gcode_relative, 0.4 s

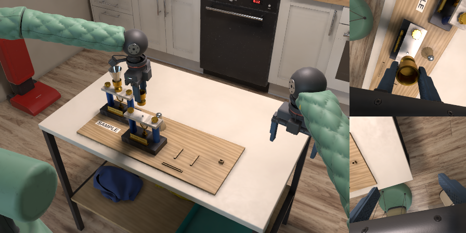R 719 -366 273, 0 0 -100, 0 -100 0, 110. L 688 186 238, 0 0 -100, 97 26 0, 37. Camera -62 -562 1013, 60 48 -64, 60 -80 -3

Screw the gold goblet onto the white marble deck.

T1 G91 G1 X0.2 Y-0.2 Z-0.2
T2 G91 G1 X-1.0 Y-0.5 Z-11.2 A0.0 B0.0 C0.0 S27.2
